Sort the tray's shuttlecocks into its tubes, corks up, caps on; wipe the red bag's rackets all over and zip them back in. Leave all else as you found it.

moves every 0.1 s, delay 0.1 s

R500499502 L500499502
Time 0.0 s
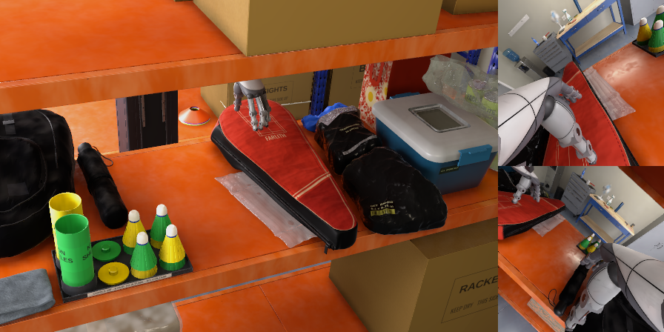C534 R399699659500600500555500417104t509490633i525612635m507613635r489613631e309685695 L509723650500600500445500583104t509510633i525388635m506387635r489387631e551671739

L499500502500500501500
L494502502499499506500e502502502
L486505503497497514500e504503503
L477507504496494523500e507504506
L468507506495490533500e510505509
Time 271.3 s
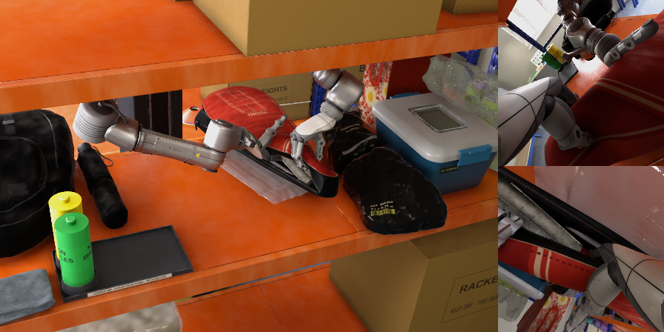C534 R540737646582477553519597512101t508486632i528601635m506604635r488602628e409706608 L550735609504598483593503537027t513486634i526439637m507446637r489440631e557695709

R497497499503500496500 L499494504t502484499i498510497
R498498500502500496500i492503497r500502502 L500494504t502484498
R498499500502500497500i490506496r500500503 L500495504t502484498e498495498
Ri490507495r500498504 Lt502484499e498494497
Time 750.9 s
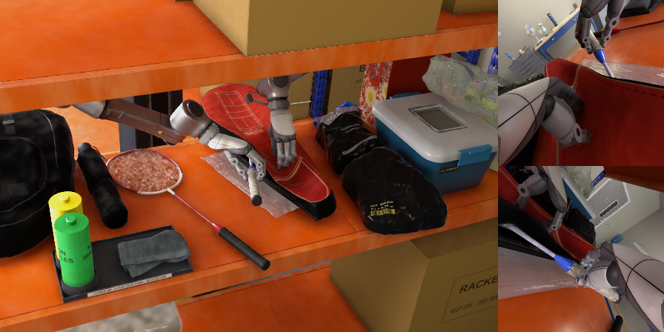C534 R508751611525593474596473497020t520559632i526593636m507597636r488598631e390682610 L535760653501600499472501596046t514479634i523413635m506421635r489425630e586695744

Rt505535476m499486498e498506500
Rt505535476
Rt505535476
Rt505535476m500486498
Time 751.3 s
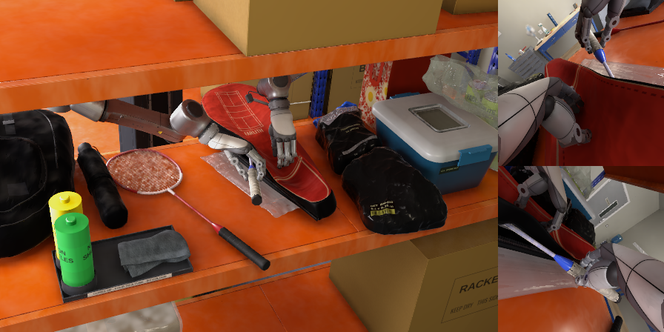C534 R509751611526593474596473497020t520559632i526593636m506597636r488598631e389685610 L535760653501600499472501596046t514479634i523413635m506420635r489425630e586695745

Rt505535476 L501507502
R500497501501501499500t505535476 L501502502
R493494500501503500500t505535476 L502499503
R482491499500507503500t505535476 L502497503
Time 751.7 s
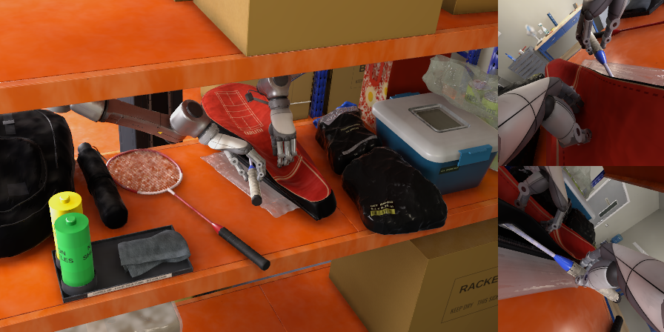C534 R508751611526593474596473496020t520559632i526593636m507597636r488598631e388685610 L535759653501600499472501596045t514478634i523413635m506420635r489425630e586694744

R474489496499509505500t505535476r500492500 L501499503
R470489494500510506500t505535476 Li502500500r499497501
R470492490501511506500t505535475
R471495486501511506500t505536475
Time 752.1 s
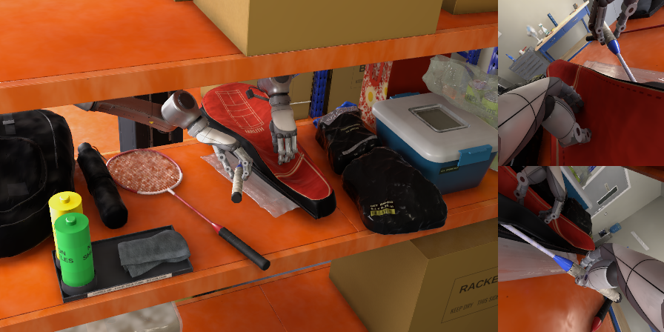C534 R497747608515595471597480485020t520559632i526593636m507597636r488598631e383679612 L535756653501600499472501596045t514478634i523413635m506420635r489424630e586692745

R473497483502511506500t505536475
R474497480502510505500t505536475r501492501
R477498477502509504500t505536475
R481497475502507503500t505536475
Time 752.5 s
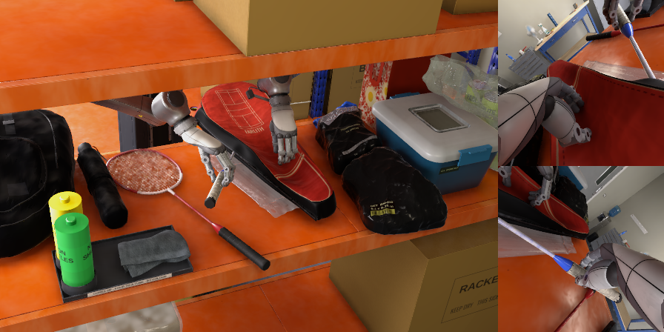C534 R485746601503596471595488471020t520559632i526593636m507597636r488598631e376674616 L536757653501600499472501596045t514477634i524412635m506420635r489424630e586692745

R487497473t505536475
R491497472501502500500t505536475
R493497471t505535475
R493496471t505535476i498475497 Lr500498501
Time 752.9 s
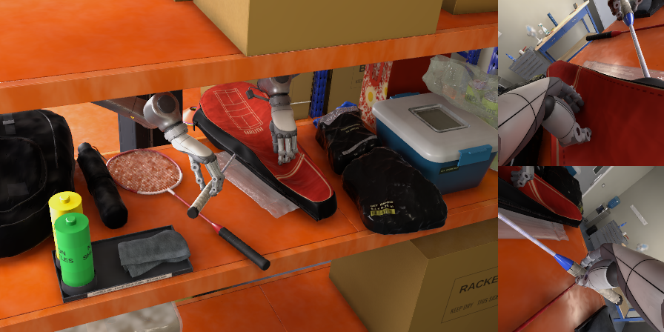C534 R479746589500596473594491466019t520560631i526594636m506597636r488597631e372671618 L536757653501600499472501596045t514477634i524412635m506420635r489423630e586692745

R494496473t505535476
R495496477t505534476
R497497485t505534476
Rt505534476
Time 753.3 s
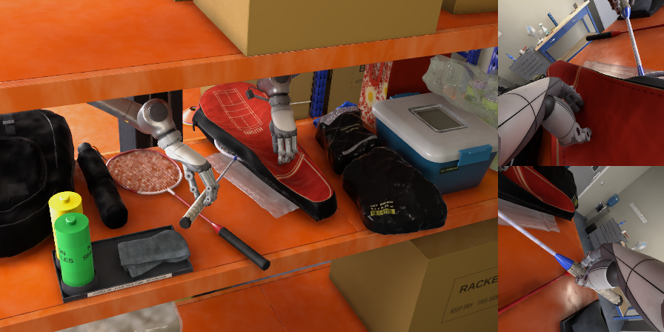C534 R476745579500596473594491466019t520560631i526594636m506597636r488597631e371669619 L535757653501600499471501596045t514476634i524412635m506420635r489423630e586692745

Rt505534476
Rt504534476
Rt504534476
R499498493t504534476
R497498483t504534477
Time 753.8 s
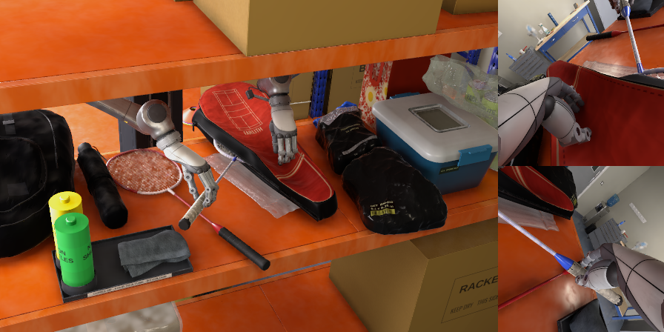C534 R476745578499596473594491466019t520560631i526594636m506597636r488597631e371669619 L535757653501600499471501596045t514476634i524411635m506419635r489423630e586692745

R495497476t504534477
R494497474t504534477
R494496472t504534476
R494496472t504534476
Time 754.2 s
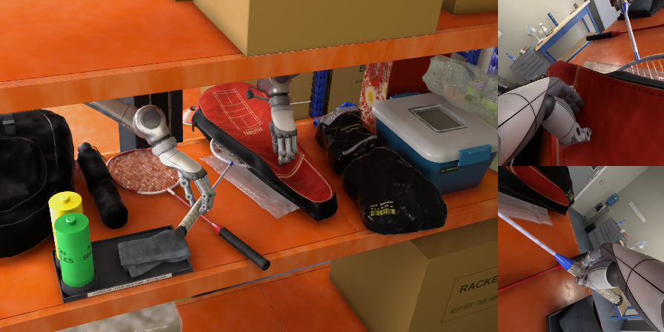C534 R473744569500596473594491466019t520560631i526594636m506597636r488597631e371669619 L535756653501600499471501596045t514476634i524411635m506419635r489423630e586692745

R494496473t504534476
R494497473t504534477e510497497
R494496472t504534477
R495496473t504534476
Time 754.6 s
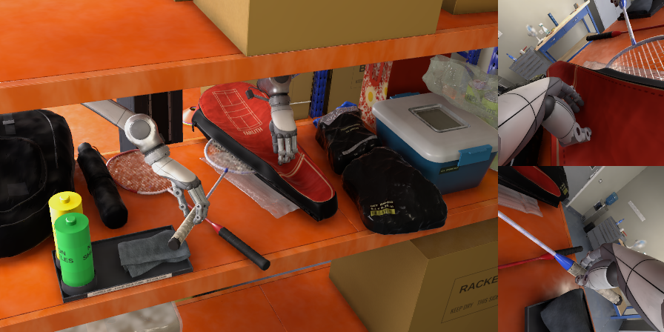C534 R470744557500596474594491467019t520560631i526594636m506597636r488597631e373667618 L535756653501600499471501596045t514476634i524411635m506419635r489423630e586692745

R494496473t504534476r501493500
R494497473t504534476
R494497473499501500500t504534477
R495496473498501500500t504534476
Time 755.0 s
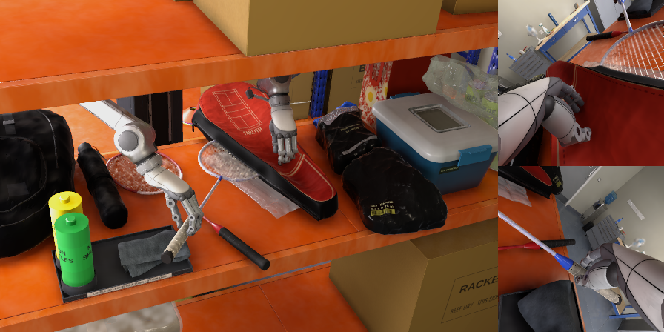C534 R467743545500596474594491467019t520560631i526594636m506597636r488597631e377666616 L535756653501600499471501596045t514476634i524411635m506419635r489423630e586693745

R495497473t504534476
R494497473t504534476
R493497473499501500500t504534476
R494497473498501500500t504534477e518505493
